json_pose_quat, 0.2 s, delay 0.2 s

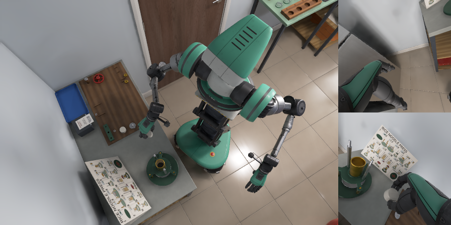R 437 -192 282, 0 -1 -100, 99 -10 0, 33, tips 15 22 124, 23 70 125, 6 70 125, -10 43 56, -22 42 51. L 226 441 121, -1 -1 -100, -98 -18 2, 96, tips 15 12 123, 21 -101 126, 4 -106 126, -13 -107 122, -28 -104 102. Base. Camera 629 234 1609, -26 -29 -92, -66 75 -5
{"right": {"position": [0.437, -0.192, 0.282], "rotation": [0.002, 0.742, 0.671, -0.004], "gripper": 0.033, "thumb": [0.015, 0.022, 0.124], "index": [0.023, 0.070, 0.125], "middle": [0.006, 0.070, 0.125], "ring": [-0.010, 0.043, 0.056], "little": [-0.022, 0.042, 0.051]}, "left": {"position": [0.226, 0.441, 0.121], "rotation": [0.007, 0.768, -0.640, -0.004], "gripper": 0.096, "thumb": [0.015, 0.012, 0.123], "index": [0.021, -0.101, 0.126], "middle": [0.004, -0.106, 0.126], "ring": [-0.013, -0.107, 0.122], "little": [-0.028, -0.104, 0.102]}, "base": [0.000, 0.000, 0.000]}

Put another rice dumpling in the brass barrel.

{"right": {"position": [0.480, -0.112, 0.322], "rotation": [0.003, 0.653, 0.757, -0.003], "gripper": 0.018, "thumb": [0.016, 0.029, 0.123], "index": [0.022, 0.065, 0.124], "middle": [0.006, 0.068, 0.124], "ring": [-0.011, 0.043, 0.057]}, "left": {"index": [0.021, -0.105, 0.125]}}
